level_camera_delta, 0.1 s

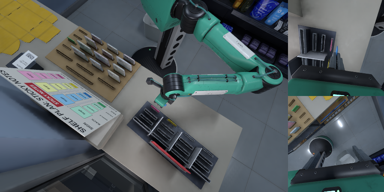R -343 456 999, 0 100 0, -51 1 86, 110. L 142 663 199, 0 100 0, 64 0 77, 2. Base. Camera 795, 7 94 32, 100 -8 0

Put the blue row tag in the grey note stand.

R500499500 L541503458499500500498 B500500500
